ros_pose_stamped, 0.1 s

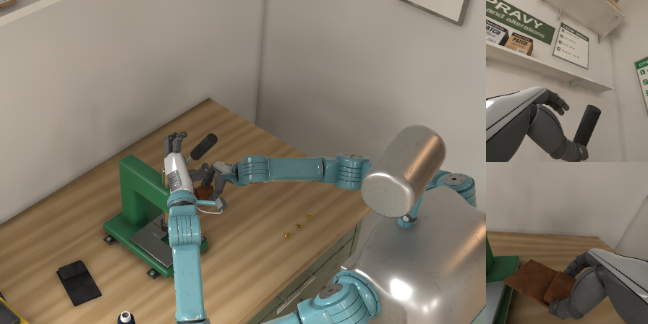R 673 20 77, 28 37 -88, 80 -61 0, 59, tips 15 11 124, 20 84 125, 5 86 125. L 566 193 397, 38 -90 -23, -72 -13 -68, 73, tips 15 -3 124, 21 -91 125, 4 -91 125. Camera -358 1148 1541, 47 -58 -66, -75 -66 5
right_pose: {position: {x: 0.6734, y: 0.0202, z: 0.0768}, orientation: {x: -0.870, y: -0.431, z: -0.216, w: 0.107}}
right_gripper: {position: 0.0590}
right_thumb: {thumb_x: 0.0152, thumb_y: 0.0113, thumb_z: 0.1243}
right_index: {index_x: 0.0203, index_y: 0.0844, index_z: 0.1253}
right_middle: {middle_x: 0.0046, middle_y: 0.0861, middle_z: 0.1247}
left_pose: {position: {x: 0.5662, y: 0.1929, z: 0.3969}, orientation: {x: 0.440, y: -0.650, z: 0.608, w: 0.121}}
left_gripper: {position: 0.0733}
left_thumb: {thumb_x: 0.0152, thumb_y: -0.0026, thumb_z: 0.1240}
left_index: {index_x: 0.0211, index_y: -0.0907, index_z: 0.1250}
left_middle: {middle_x: 0.0042, middle_y: -0.0911, middle_z: 0.1253}

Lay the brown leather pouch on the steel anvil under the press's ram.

right_pose: {position: {x: 0.6575, y: 0.0573, z: 0.0768}, orientation: {x: -0.860, y: -0.452, z: -0.211, w: 0.110}}
right_gripper: {position: 0.0444}
right_thumb: {thumb_x: 0.0189, thumb_y: 0.0535, thumb_z: 0.1121}
right_index: {index_x: 0.0199, index_y: 0.0532, index_z: 0.1193}
right_middle: {middle_x: 0.0047, middle_y: 0.0710, middle_z: 0.1222}
left_pose: {position: {x: 0.5659, y: 0.1935, z: 0.3972}, orientation: {x: 0.440, y: -0.650, z: 0.608, w: 0.121}}
left_thumb: {thumb_x: 0.0153, thumb_y: -0.0023, thumb_z: 0.1239}
left_index: {index_x: 0.0211, index_y: -0.0908, index_z: 0.1250}
left_middle: {middle_x: 0.0042, middle_y: -0.0906, middle_z: 0.1253}
